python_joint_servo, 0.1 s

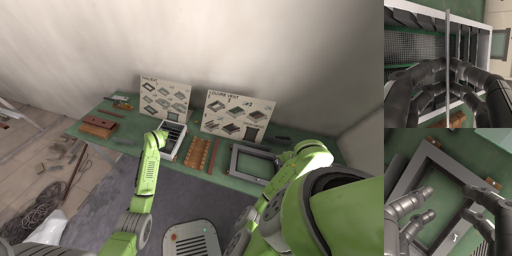R joints 56 -26 53 104 125 142 -117, 294 -510 139, 20 -30 -93, -98 -14 -17, 36, tips 18 -26 147, 18 26 147, -18 26 147, -18 -26 147. L joints -17 -11 44 82 145 91 -35, 607 74 104, 64 -5 -77, 70 -39 60, 0, tips 18 6 146, 18 -9 145, -18 -8 146, -18 7 146. Torso joints 751. Base. Camera 109 -15 744, 64 -12 -76, -18 -98 0
right.servo_j([0.974, -0.462, 0.928, 1.818, 2.182, 2.472, -2.050])
right.gripper.move(0.036)
right.move_thumb(0.018, -0.026, 0.147)
right.move_index(0.018, 0.026, 0.147)
right.move_middle(-0.018, 0.026, 0.147)
right.move_ring(-0.018, -0.026, 0.147)
left.servo_j([-0.289, -0.187, 0.767, 1.434, 2.537, 1.588, -0.619])
left.gripper.move(0.000)
left.move_thumb(0.018, 0.006, 0.146)
left.move_index(0.018, -0.009, 0.145)
left.move_middle(-0.018, -0.008, 0.146)
left.move_ring(-0.018, 0.007, 0.146)
torso.move(0.751)
base.move(0.000, 0.000, 0.000)

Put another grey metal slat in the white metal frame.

right.gripper.move(0.035)
left.servo_j([-0.284, -0.182, 0.765, 1.428, 2.544, 1.585, -0.626])
left.move_thumb(0.018, -0.005, 0.140)
left.move_index(0.018, 0.009, 0.137)
left.move_middle(-0.018, 0.011, 0.136)
left.move_ring(-0.018, -0.012, 0.137)
